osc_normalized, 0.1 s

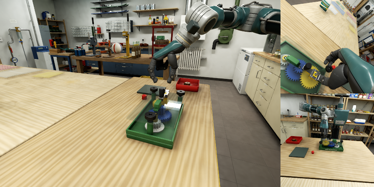R 503 -173 140, 0 -1 -100, 100 5 0, 35, tips 15 23 124, 24 72 125, 7 74 125, -10 40 65, -21 39 59. Base. Camera 383 331 290, 35 -86 -37, -93 -38 -1

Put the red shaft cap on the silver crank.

[0.098, -0.094, -0.033, 0.007, -0.005, 0.057, 0.50, 0.006, 0.062, -0.016, -0.005, -0.029, -0.008, -0.003, -0.026, -0.008, 0.000, 0.000, -0.006, -0.003, 0.002, -0.008, 0.000, 0.000, 0.000]
